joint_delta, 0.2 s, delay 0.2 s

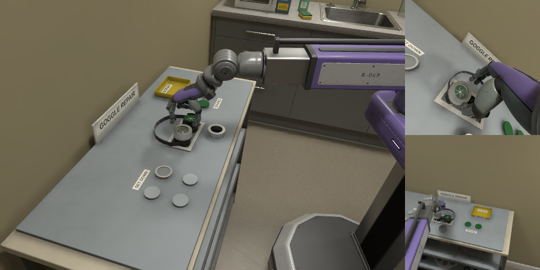R joints 2 87 91 -10 -51 17, 732 -34 928, 0 1 -100, 96 -27 0, 57, tips 15 12 122, 24 83 123, 6 84 123, -9 32 78, -18 33 70. Torso joints 663. Base. Camera 686 752 1467, -2 -80 -60, -100 -2 5

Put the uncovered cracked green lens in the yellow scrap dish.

R559499489541508426501t500500500i500500500m500501500r500500499l500500501 B500500500
